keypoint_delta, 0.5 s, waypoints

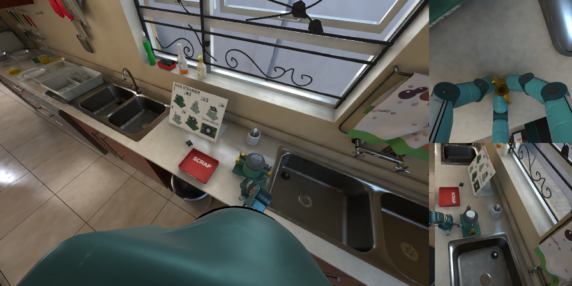R 169 784 238, 0 100 0, 5 0 -100, 12, tips 0 -14 152, 14 8 152, -11 6 152. Base. Camera 799, 0 80 60, 100 0 0

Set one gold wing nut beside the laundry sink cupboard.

R500502500499500507500500493t500497500i503501500m496501500 B500500500
